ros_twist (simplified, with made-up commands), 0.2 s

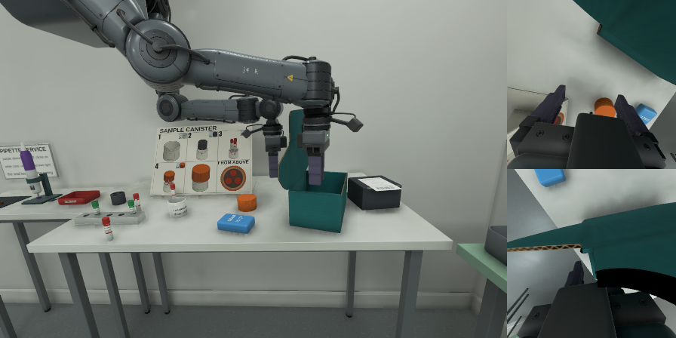R 541 -42 146, 0 0 -100, 34 94 0, 34. L 432 167 114, 0 0 -100, 0 -100 0, 94. Base. Camera 437 -632 330, -9 96 -25, 100 8 -6

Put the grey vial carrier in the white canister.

right_twist: {linear: {x: 0.000, y: 0.000, z: 0.000}, angular: {x: 0.00, y: 0.00, z: 0.00}}
right_gripper: {position: 0.034}
left_twist: {linear: {x: 0.000, y: 0.000, z: 0.000}, angular: {x: 0.00, y: 0.00, z: 0.00}}
left_gripper: {position: 0.094}
cmd_vel: {linear: {x: 0.000, y: 0.000}, angular: {z: 0.00}}
